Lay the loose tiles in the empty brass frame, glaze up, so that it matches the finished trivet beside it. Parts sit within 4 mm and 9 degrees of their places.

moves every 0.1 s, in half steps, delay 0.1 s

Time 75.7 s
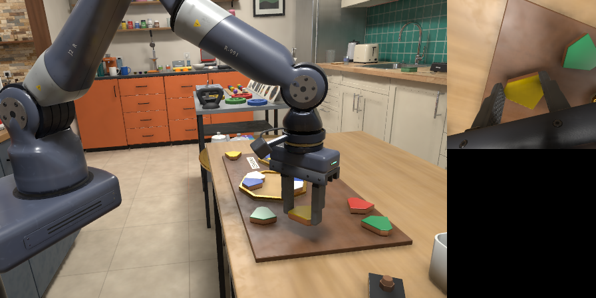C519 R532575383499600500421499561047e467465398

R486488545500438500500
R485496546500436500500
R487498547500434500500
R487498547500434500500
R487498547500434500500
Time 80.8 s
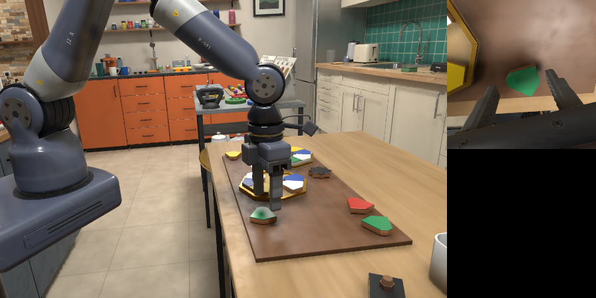C519 R518578396499600500534500406064e461458406

R499532503
R498524501
R500514500
R500506500502500499460
R500502500502500499460
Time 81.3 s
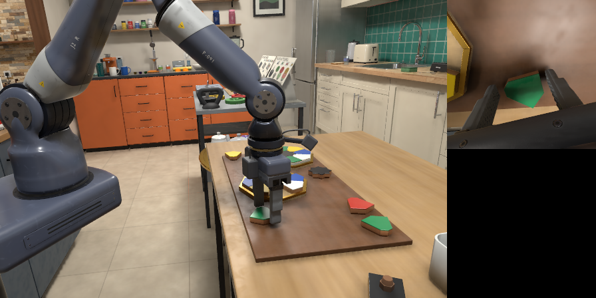C519 R519584396499600500534501406060e465461405

R499500498500500500460
R499498498499500498460
R498498501499500498490
R498498501500500500490
R500498500500500500490
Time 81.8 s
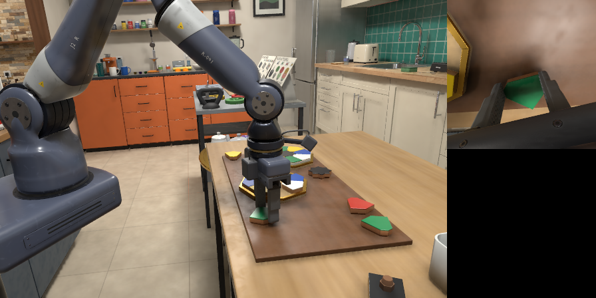C519 R519584396500600500534500406047e464461405

hold
hold
R498482501
R500466504
R506462515500496500500
R512466529500494500500
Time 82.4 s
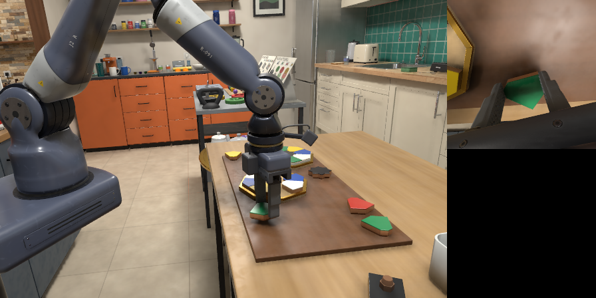C519 R519580397500600500534500406047e462458406

R524472553500490500500
R532482571500486500500
R535494578501484502500
R535504577500484500500
R529510559500488500500
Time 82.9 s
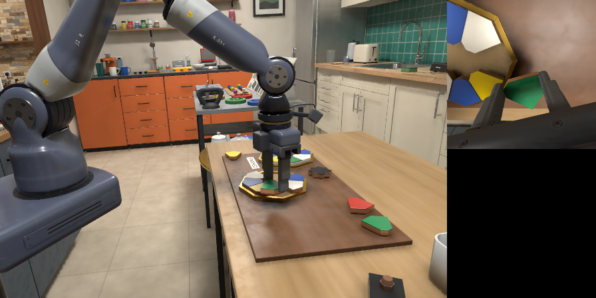C519 R527575413499600500545500411047e465460415

R519512540500492500500
R509508520
hold
hold
hold
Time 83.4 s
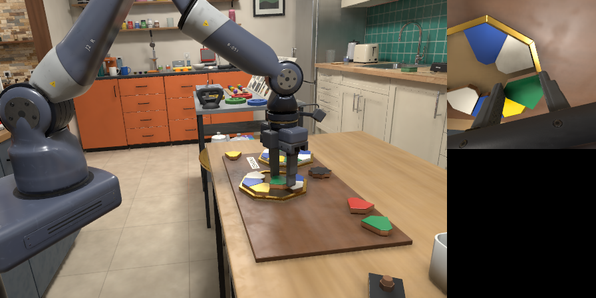C519 R530577421499600500550500413047e467463418

R498504501
R498510501
R497512503
R498512505
R497512503
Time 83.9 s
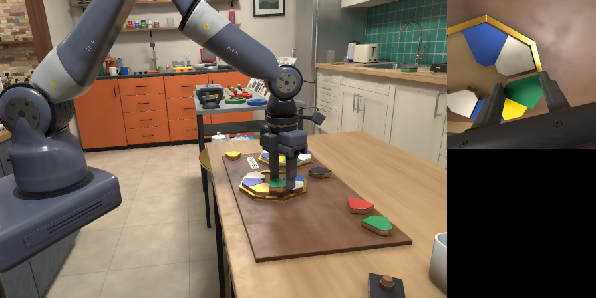C519 R530580422499600500549500413047e468464418

R498512501
R499512498502500499500
R499508498
R499504498
hold
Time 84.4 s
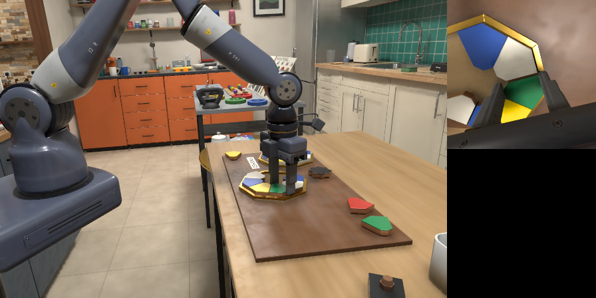C519 R530583421499600501550501413047e470465418

hold
R497498499500500500510
R497498499500500500507
hold
hold
R498498501
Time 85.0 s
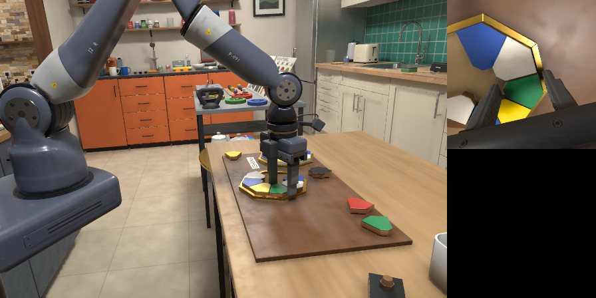C519 R530583421499600501549501413057e470465418

R498486501
R501474497500500500510
R512468486500500500510
R525468472500498500500
R544472451
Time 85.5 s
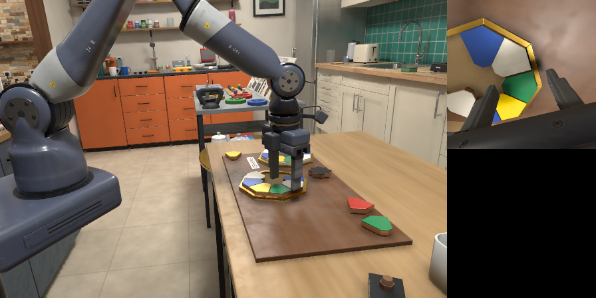C519 R533576418499600501550501413064e468464417

R559480434
R566490424500498500500
R571496422
R571500422499498498500
R568502424497496499500
